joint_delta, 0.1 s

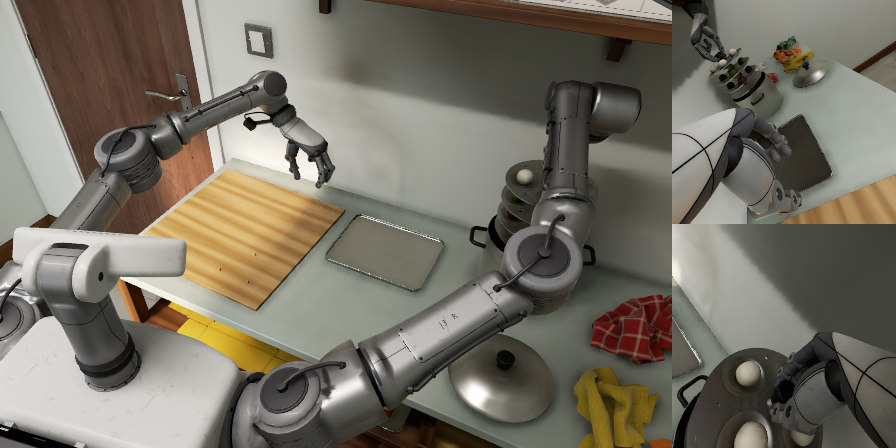R joints 93 74 -69 52 101 -74 -10, 749 -582 1155, 0 0 -100, 98 18 0, 15, tips 16 33 134, 25 66 136, 6 64 135, -11 47 60. L joints 99 26 -69 50 124 -78 -53, 741 -38 1048, 0 0 -100, 13 99 0, 45, tips 14 -20 134, 26 -82 135, 7 -82 135, -11 -43 71. Torso joints 628. Base. Camera -237 -385 1768, 74 21 -64, 27 -96 -1

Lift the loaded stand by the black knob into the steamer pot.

R504501500502499497502485t500519494i498489496m500490495r500500500 L499503499507500502502501t500500500m500500500r500500500
